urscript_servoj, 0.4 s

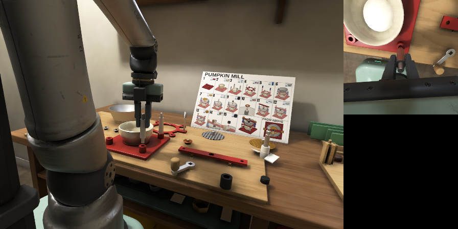R joints -16 -19 -9 135 -3 64 -6, 294 22 931, 0 0 -100, 26 -97 0, 17. Torso joints 358. Base. Camera -199 -274 1117, 89 37 -26, 39 -92 5
servoj([-0.2873, -0.3277, -0.1591, 2.3550, -0.0566, 1.1093, -0.1005])
rq_move(216)
set_torso([0.358])
set_base([0.000, 0.000, 0.0000])

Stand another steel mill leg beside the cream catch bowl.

servoj([-0.2874, -0.3180, -0.1598, 2.3651, -0.0557, 1.0900, -0.1008])
rq_move(255)
